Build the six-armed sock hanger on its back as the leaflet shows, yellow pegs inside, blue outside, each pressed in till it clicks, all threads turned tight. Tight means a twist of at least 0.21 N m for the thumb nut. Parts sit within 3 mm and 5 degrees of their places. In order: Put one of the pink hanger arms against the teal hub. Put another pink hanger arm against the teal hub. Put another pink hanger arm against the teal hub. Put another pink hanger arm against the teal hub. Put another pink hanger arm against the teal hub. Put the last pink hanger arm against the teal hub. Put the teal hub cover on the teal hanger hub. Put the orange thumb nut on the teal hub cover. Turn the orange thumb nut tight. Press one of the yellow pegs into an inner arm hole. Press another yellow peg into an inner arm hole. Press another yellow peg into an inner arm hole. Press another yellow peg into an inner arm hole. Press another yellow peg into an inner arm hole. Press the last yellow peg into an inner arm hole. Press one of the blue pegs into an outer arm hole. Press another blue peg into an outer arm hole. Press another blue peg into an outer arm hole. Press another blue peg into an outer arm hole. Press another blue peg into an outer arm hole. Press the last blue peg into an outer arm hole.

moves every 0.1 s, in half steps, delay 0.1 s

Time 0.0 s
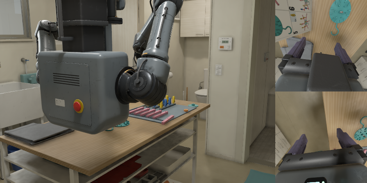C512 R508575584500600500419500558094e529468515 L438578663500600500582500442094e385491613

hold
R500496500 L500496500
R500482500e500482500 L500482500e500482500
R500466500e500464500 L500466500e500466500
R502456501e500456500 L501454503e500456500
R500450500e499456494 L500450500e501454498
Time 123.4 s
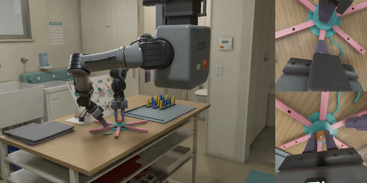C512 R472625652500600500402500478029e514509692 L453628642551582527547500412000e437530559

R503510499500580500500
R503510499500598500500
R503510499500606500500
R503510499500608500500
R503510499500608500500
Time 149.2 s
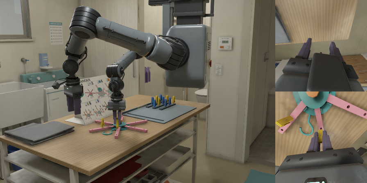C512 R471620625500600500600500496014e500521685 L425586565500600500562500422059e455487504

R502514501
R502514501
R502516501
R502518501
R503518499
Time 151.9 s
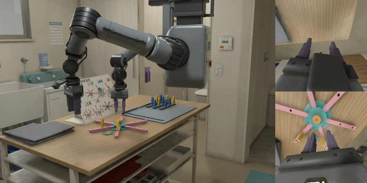C512 R475608649500600500599500488034e515510703 L425586565500600500562500422059e455487504

R515500602501512498500
R515498602500512500500
R516500604500510500500
R519500603502512501500e568492539
R521498600502512501500
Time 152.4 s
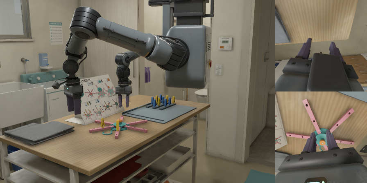C512 R479607675500600499598500478034e531510715 L425586565500600500562500422059e455487504

R527498598500512500500
R532500597500512500500
R538498596500512500500
R541498595501512498500
R544498593501512498500
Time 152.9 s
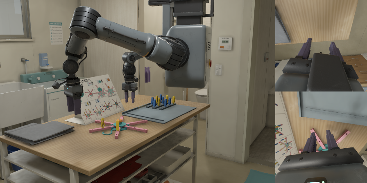C512 R490607705500600499594499465034e555511724 L425586565501600500562500422059e455487504

R549498589502510501500e572502514
R555498588502510501500
R559498586500512500500
R562500581500512500500
R566500579500512500500
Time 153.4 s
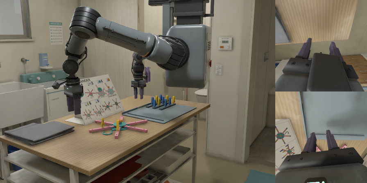C512 R506606729500600499590500456034e575514726 L425586565501600500562500422059e455487504

R569498578501512498500
R570498576501512498500
R570498576500512500500
R570500576502510501500
R571500575503510499500
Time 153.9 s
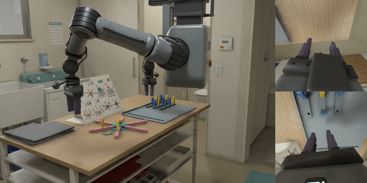C512 R525606750500600499584500446034e591518724 L425586565501600500562500422059e455487504

R570502572501512498500
R562512566500510500500
R551524557500508500500
R530532534
R511530512
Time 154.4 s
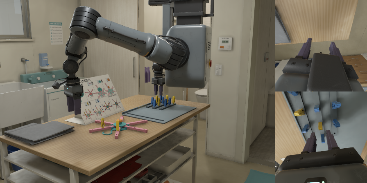C512 R541611766500600499579500439034e595519723 L426586565501600500562500422059e455487504

R502518501
hold
hold
R500526500
R500552500500502500466
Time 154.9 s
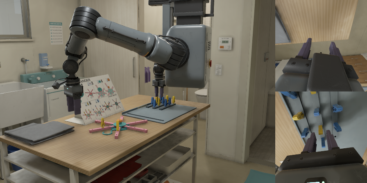C512 R541615766500600500579500439034e594519723 L425586565500600500562500422059e455487504

R498552499
R497538501
R500522500
hold
hold
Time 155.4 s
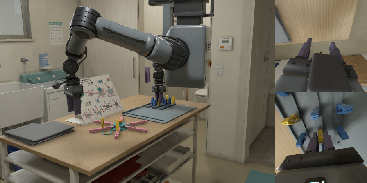C512 R541624766500600499579499439014e591520724 L425586565500600500562500422059e455487504

hold
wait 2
R500486500
R498466499
R497440493500496500500
R493422481500492500500
